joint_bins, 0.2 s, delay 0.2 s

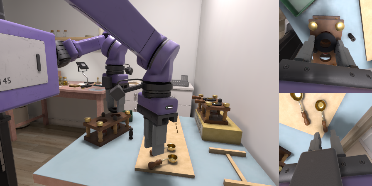R joints 118 18 51 88 -38 -77 41, 531 -82 69, 0 0 -100, 56 -83 0, 25. L joints 119 44 65 127 -49 -89 -23, 378 120 98, 0 0 -100, 81 -59 0, 50. Torso joints 672. Base. Camera 535 -414 263, -12 97 -20, 99 13 2

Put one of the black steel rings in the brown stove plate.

123 127 127 126 124 131 128 68 127 127 127 127 126 129 127 103 128 128 128 128
